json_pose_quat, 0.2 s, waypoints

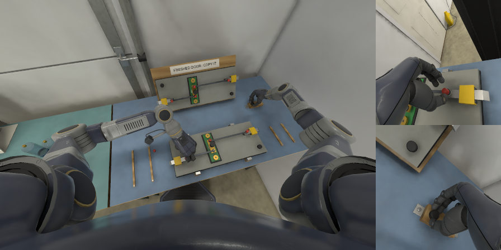R 646 -431 34, 0 0 -100, 97 26 0, 17, tips 15 29 125, 24 61 126, 7 61 126, -10 40 66, -21 40 59. L 274 11 98, -7 -6 -100, 70 70 -9, 22, tips 15 -29 125, 24 -65 125, 7 -65 125, -10 -40 66, -21 -39 59. Base. Head 0 60. Camera 101 -1 691, 50 0 -87, 0 -100 0
{"right": {"position": [0.646, -0.431, 0.034], "rotation": [0.001, 0.608, 0.794, -0.002], "gripper": 0.017, "thumb": [0.015, 0.029, 0.125], "index": [0.024, 0.061, 0.126], "middle": [0.007, 0.061, 0.126], "ring": [-0.010, 0.040, 0.066], "little": [-0.021, 0.040, 0.059]}, "left": {"position": [0.274, 0.011, 0.098], "rotation": [0.018, -0.383, -0.923, 0.042], "gripper": 0.022, "thumb": [0.015, -0.029, 0.125], "index": [0.024, -0.065, 0.125], "middle": [0.007, -0.065, 0.125], "ring": [-0.010, -0.040, 0.066], "little": [-0.021, -0.039, 0.059]}, "base": [0.000, 0.000, 0.000], "head": [0.001, 1.049]}

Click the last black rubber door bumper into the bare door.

{"right": {"position": [0.645, -0.431, 0.035], "rotation": [0.000, 0.608, 0.794, -0.003], "gripper": 0.002, "thumb": [0.015, 0.035, 0.123], "index": [0.023, 0.060, 0.125], "middle": [0.006, 0.058, 0.124], "ring": [-0.010, 0.040, 0.065]}, "left": {"position": [0.274, 0.010, 0.097], "rotation": [0.013, -0.383, -0.923, 0.043], "index": [0.025, -0.066, 0.125], "middle": [0.007, -0.067, 0.126], "little": [-0.022, -0.039, 0.059]}, "head": [0.002, 1.047]}
